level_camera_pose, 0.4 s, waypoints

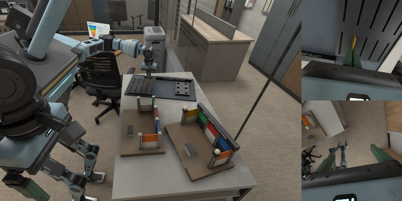R -186 305 164, 0 100 1, -9 1 -100, 110. L -11 641 1062, -1 100 0, -99 -1 14, 3. Base. Camera 699, 0 63 77, 100 -1 0
R454576291500600501491501400110 L497660516499600500401499514003 B500500500

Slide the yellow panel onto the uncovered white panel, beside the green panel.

R454576291500600500491500400110 L497655514499600500401499514000
